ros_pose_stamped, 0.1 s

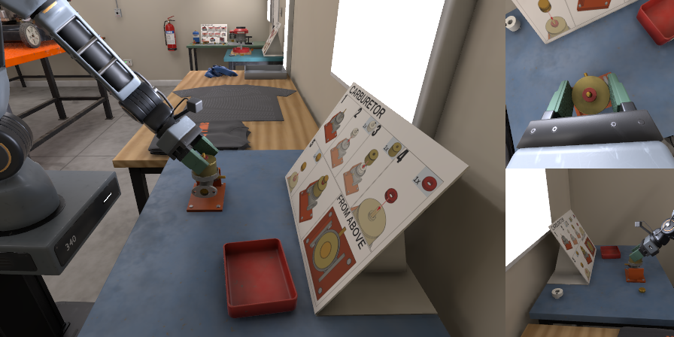R 456 98 109, 73 -13 -67, -19 -98 -1, 56. Camera 591 -518 427, -3 87 -48, 100 4 0
pose: {position: {x: 0.4560, y: 0.0984, z: 0.1093}, orientation: {x: 0.909, y: -0.089, z: 0.406, w: 0.034}}
gripper: {position: 0.0562}

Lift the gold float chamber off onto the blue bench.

pose: {position: {x: 0.4560, y: 0.0985, z: 0.1183}, orientation: {x: 0.909, y: -0.089, z: 0.407, w: 0.034}}
gripper: {position: 0.0502}
